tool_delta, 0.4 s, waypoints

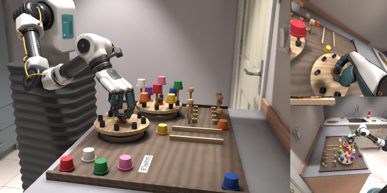R -69 278 821, 1 100 0, 79 0 -61, 22, tips 15 28 124, 24 65 126, 6 65 126, -10 41 58, -22 41 52. Base. Camera 350, 0 26 96, 100 0 0

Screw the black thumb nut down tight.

R500500500500499593486t501503499i500497499m500498499r500499503l501499503 B500500500
